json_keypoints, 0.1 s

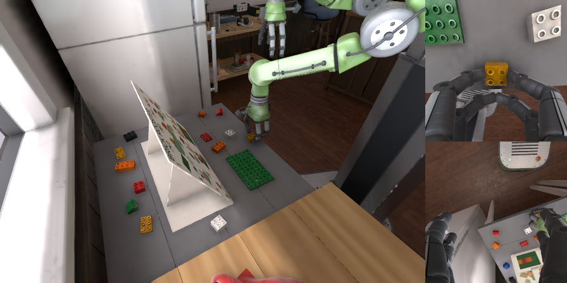R 380 -259 288, 0 0 -100, 0 100 0, 126, tips 18 -74 147, 18 74 147, -18 74 147, -18 -74 147. L 469 -64 21, 0 0 -100, 26 -97 0, 25, tips 18 20 146, 18 -21 145, -18 -5 140, -18 5 140. Base. Camera 686 556 559, -5 -75 -66, -99 12 -5
{"right": {"points": [379.9, -259.5, 407.7, 379.7, -332.4, 287.6, 379.7, -186.3, 287.8], "thumb": [18.4, -73.8, 146.7], "index": [18.4, 73.6, 146.7], "middle": [-18.4, 73.6, 146.7], "ring": [-18.4, -73.6, 146.7]}, "left": {"points": [469.5, -63.9, 141.2, 474.9, -85.5, 21.1, 463.2, -42.2, 21.2], "thumb": [18.4, 20.2, 145.5], "index": [18.4, -20.7, 145.5], "middle": [-18.4, -4.9, 139.6], "ring": [-18.4, 5.0, 139.6]}, "base": [0.0, 0.0, 0.000]}

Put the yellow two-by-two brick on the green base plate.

{"right": {"points": [379.7, -259.5, 407.7, 379.6, -332.5, 287.7, 379.6, -186.4, 287.7]}, "left": {"points": [469.5, -63.7, 143.3, 473.1, -78.0, 23.3, 465.2, -49.1, 23.3], "thumb": [18.4, -7.6, 132.6], "index": [18.4, 18.3, 125.5], "middle": [-18.4, 15.0, 128.6], "ring": [-18.4, -15.0, 128.6]}}
